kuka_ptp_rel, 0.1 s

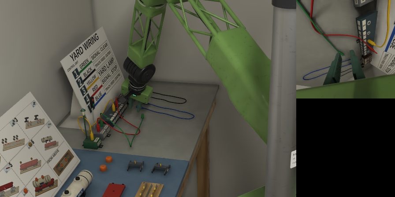R joints 0 55 100 -103 4 -26, 997 -16 63, 44 -7 -89, 71 63 31, 24. Torso joints 816. Base. Camera -586 689 945, 81 -39 -44, -46 -88 -7

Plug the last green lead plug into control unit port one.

PTP_REL {A1 -0.31, A2 0.28, A3 0.05, A4 -0.44, A5 1.89, A6 -2.09}
